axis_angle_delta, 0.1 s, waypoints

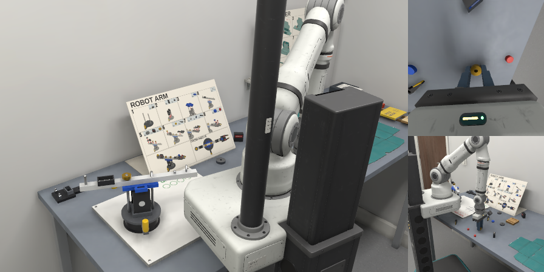R 217 -282 24, 0 0 -100, -93 -37 0, 24. Base. Camera -669 625 827, 77 -45 -45, -49 -87 2

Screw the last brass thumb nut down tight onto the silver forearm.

position: 1.5 2.0 4.8; rotation: 0.00 0.00 1.00 13.4; gripper: 0.0
base: 0.0 0.0 0.0
